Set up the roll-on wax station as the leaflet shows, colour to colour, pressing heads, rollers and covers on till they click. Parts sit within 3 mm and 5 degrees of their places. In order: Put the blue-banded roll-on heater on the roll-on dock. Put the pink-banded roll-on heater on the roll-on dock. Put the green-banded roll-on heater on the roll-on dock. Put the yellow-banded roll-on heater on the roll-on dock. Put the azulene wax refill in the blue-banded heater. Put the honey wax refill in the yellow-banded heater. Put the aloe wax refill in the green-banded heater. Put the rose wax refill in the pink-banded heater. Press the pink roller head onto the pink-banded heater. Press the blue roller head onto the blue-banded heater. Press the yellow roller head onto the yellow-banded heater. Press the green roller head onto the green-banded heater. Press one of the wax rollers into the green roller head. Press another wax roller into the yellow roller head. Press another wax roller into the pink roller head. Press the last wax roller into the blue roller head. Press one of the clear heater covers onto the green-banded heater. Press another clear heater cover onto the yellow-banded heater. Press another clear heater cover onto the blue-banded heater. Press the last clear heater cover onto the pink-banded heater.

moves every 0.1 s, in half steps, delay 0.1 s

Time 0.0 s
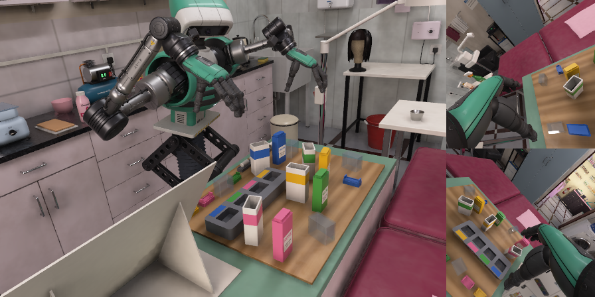C524 R491559445499600501593501463096t515488623i521606624m504606625r487607622l472604602e410567472 L561572526500600500407500537096t515512623i521394624m504394625r487393622l472396602e558538617

hold
B498498494
B493494480
B487489463
R490500497 B481484448
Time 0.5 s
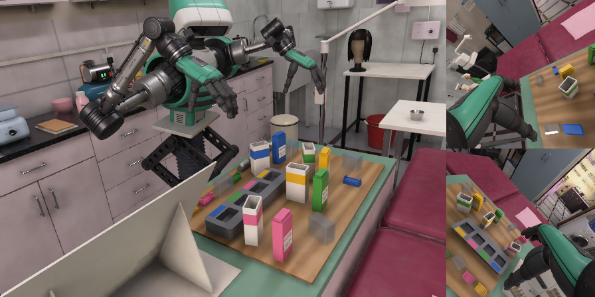C524 R480559442499600501591501458096t515488623i521606624m504606625r487607622l472604602e401567473 L555572519499600500410499543096t515512623i521394624m504394625r487393622l472396602e556538611

L490496497 B478482439
B478482439
B481484446
B486488460
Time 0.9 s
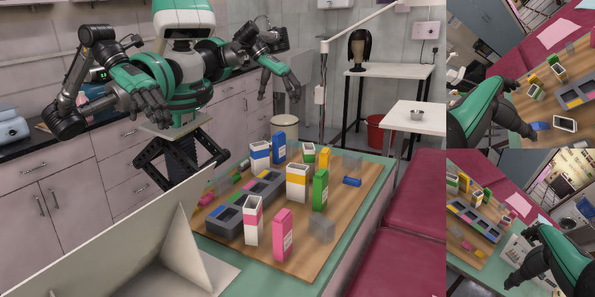C524 R446559437500600501583501445096t515488623i521606624m504606625r487607622l472604602e377567479 L532572501500600501417500556096t515512623i521394624m504394625r487393622l472396602e550538594

B492494478
hold
hold
hold
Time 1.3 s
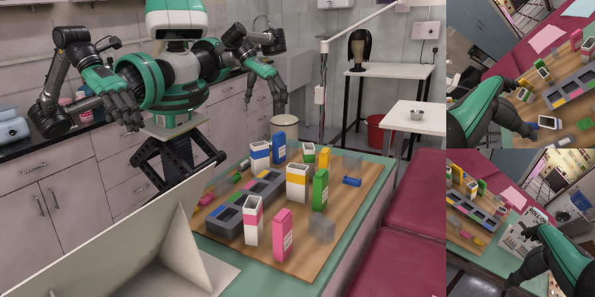C524 R435559437500600501580501440096t515488623i521606624m504606625r487607622l472604602e364567484 L524572496500600500420500560096t515512623i521394624m504394625r487393622l472396602e545538586

hold
hold
hold
hold
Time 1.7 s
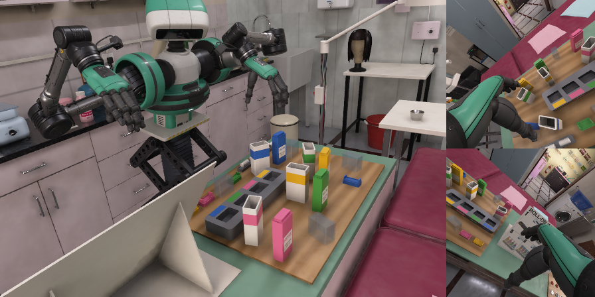C524 R434559437500600501580501440096t515488623i521606624m504606625r487607622l472604602e364567484 L524572496500600500420500560096t515512623i521394624m504394625r487393622l472396602e545538586

hold
Re506506495
Re514514490
R498498499e519520487
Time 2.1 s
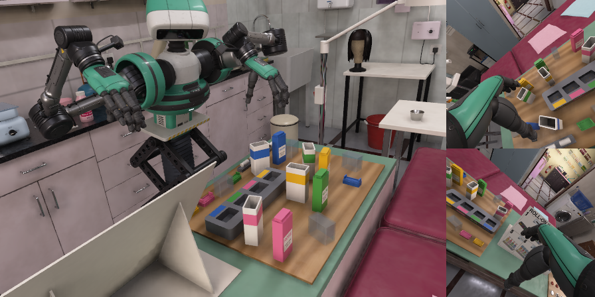C524 R435559437500600501580501440096t515488623i521606624m504606625r487607622l472604602e365568483 L524572496500600500420499560096t515512623i521394624m504394625r487393622l472396602e545538586

Re521522486
Re518522489
Re521522488
Re523522486
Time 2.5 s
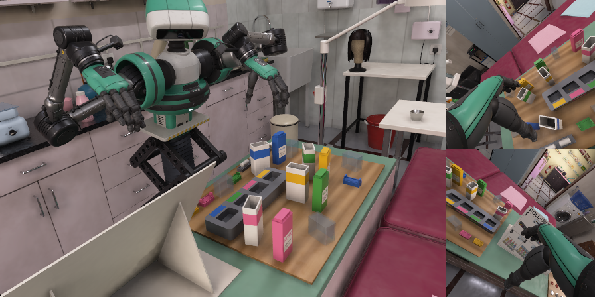C524 R435559437500600501580501440096t515488623i521606624m504606625r487607622l472604602e370573480 L524572496500600500420500560096t515512623i521394624m504394625r487393622l472396602e545538586

Re526520485
R498498499e528522486
Re529522486
Re531522487
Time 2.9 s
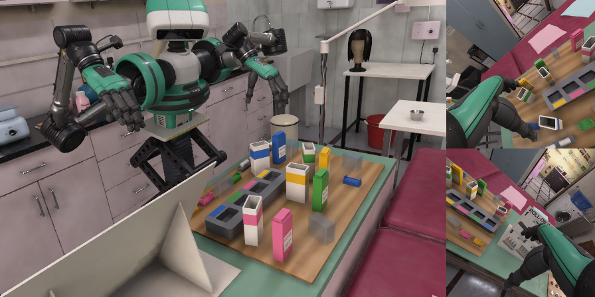C524 R435559437500600501580501441096t515488623i521606624m504606625r487607622l472604602e375578477 L524572496500600500420500560096t515512623i521394624m504394625r487393622l472396602e545538586

Re531522487
Re526516489
hold
hold
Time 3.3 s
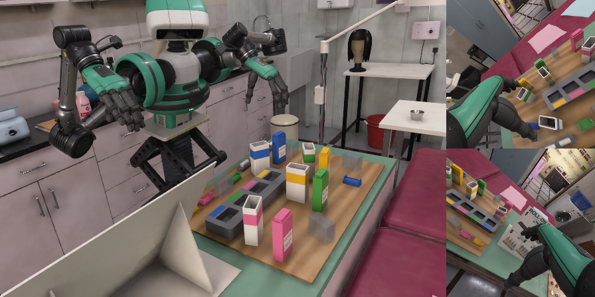C524 R435559437500600501580501441096t515488623i521606624m504606625r487607622l472604602e380581475 L524572496500600500420499560096t515512623i521394624m504394625r487393622l472396602e545538586

hold
hold
Ri501500500r500494501l500499500
Ri502500500m501500500r500467498l502482507
Rm502500500r502438474l505451500
